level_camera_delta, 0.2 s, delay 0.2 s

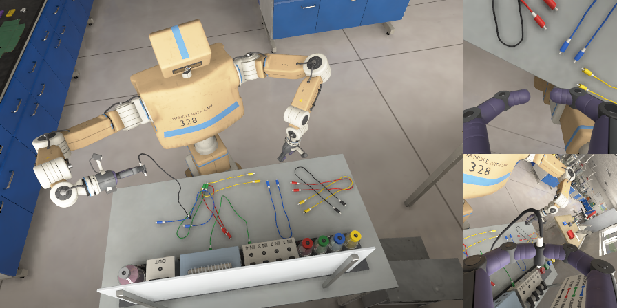R -347 759 478, 79 30 53, 56 -72 -42, 6, tips 0 -12 128, 0 10 129. L 160 1140 737, -9 99 10, -77 0 -64, 21, tips 0 19 130, 0 -19 131. Base. Camera 1312, -7 83 56, 100 9 0

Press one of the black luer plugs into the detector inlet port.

R568417523437498477494t500517489i500472477 L500500500500500500501t500500500i500500500 B500500500
